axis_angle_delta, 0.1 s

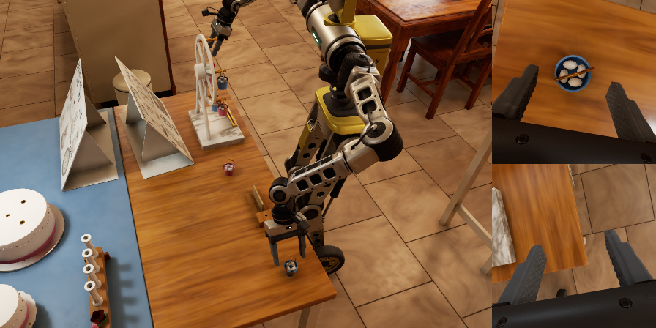R 440 -372 198, 43 9 -90, 19 -98 -1, 62. L 305 598 62, -9 43 -90, 98 20 0, 72. Base. Camera 527 1218 1069, -11 -70 -70, -99 14 1

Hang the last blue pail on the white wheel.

right position: 0.0 0.0 0.0
left position: -0.3 1.0 -2.4; rotation: -0.33 -0.81 -0.48 0.2
base: 0.0 0.0 0.0
